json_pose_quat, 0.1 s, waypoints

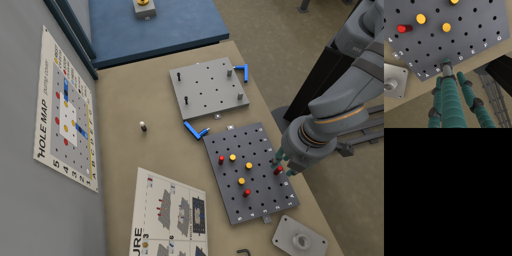R 602 -7 962, 0 0 -100, -35 -94 0, 38. Base. Camera 923 -52 1606, -34 -33 -88, -64 77 -4
{"arm": {"position": [0.602, -0.007, 0.962], "rotation": [0.001, 0.984, -0.179, -0.001], "gripper": 0.038}, "base": [0.000, 0.000, 0.000]}

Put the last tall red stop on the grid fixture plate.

{"arm": {"position": [0.601, -0.007, 0.927], "rotation": [0.001, 0.983, -0.184, -0.002]}}
